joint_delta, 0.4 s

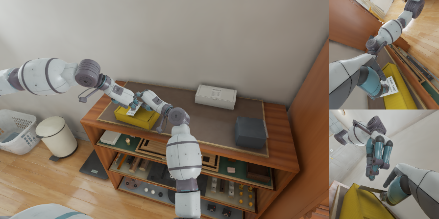R joints 58 23 -18 99 101 -48 -56, 779 -17 104, 34 77 -54, 22 50 84, 6, tips 22 47 153, 22 90 157, 9 56 79. L joints 119 42 -85 115 77 -57 -20, 703 -2 131, 42 10 -90, -4 100 9, 3, tips 22 -41 153, 24 -75 155, 8 -54 93. Torso joints 390. Base. Camera 134 -401 715, 69 26 -68, 31 -95 -5

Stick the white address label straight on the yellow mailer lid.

R519492501466539453467499t500500500i500500500m500500500 L486514498501495510486501t500500500i500501500m500500499 B500500500
